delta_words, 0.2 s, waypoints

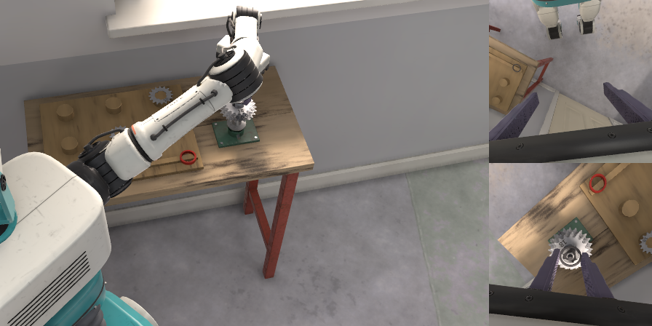R 77 1244 1152, 0 100 0, -85 0 53, 42. L -575 1009 755, 0 100 0, -61 0 -79, 128. Camera 1403, 6 80 60, 100 -7 0

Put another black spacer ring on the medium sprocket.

R down 4 close 13 L away 1 tipaway 0
